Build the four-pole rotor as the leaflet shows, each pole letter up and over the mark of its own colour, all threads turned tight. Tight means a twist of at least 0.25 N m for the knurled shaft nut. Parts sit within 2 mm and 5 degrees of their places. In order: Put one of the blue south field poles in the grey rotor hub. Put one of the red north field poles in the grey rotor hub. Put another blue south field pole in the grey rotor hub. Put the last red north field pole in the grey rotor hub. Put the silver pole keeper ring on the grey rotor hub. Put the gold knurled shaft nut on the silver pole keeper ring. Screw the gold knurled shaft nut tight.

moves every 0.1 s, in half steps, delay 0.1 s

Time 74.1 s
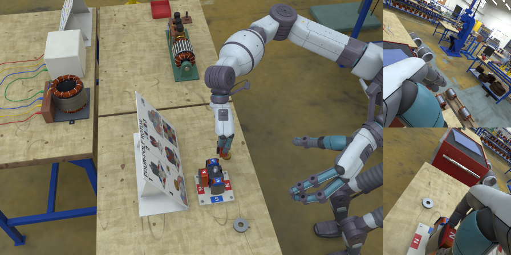C549 R526762451499600501503501400022t522528653i522586655m509556579e586711568 L557674368417552520521496598119t521514652i530370654m506370654e704650323

R511524455499486498500e479518461
R501532475500492500500e488520479
R497530493e494516492
R497510499e500504500
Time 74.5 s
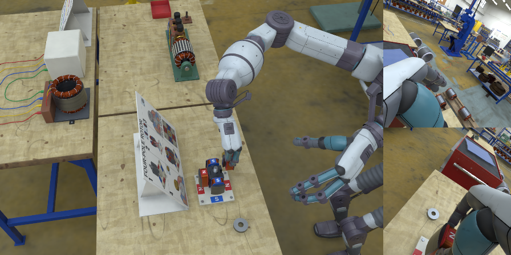C549 R529767440500600501514501401022t522528653i522586655m509556579e582714560 L557674368417552520521496598119t521514652i530370654m506370654e704650323

hold
hold
hold
hold
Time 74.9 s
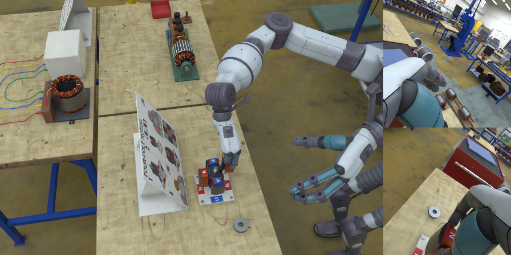C549 R529769440500600501515501401022t522528653i522586655m509556579e581715560 L557674368417552520521496598119t521514652i530370654m506370654e704650322

hold
R498504501496496502500t501526493
R496512500494494501500
R497514499
